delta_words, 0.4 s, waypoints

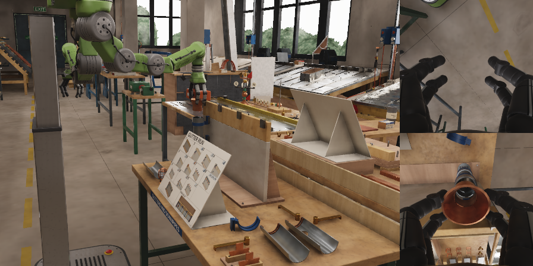R -7 284 1989, 2 100 5, -38 -4 92, 52, tips 19 -34 146, 18 33 146, -18 33 146, -18 -33 145. L -745 302 2260, 0 100 0, -97 0 22, 66, tips 19 41 146, 18 -41 146, -18 -40 147, -18 41 147. Base. Camera 647, 0 22 97, 100 -2 0

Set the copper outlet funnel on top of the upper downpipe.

R right 6 down 26 away 6 tipright 1 close 15t500502500i500496500m500496500r500504500 L left 1 tipaway 0 close 1t500500500i500499500m500500500r500500500 B500500500
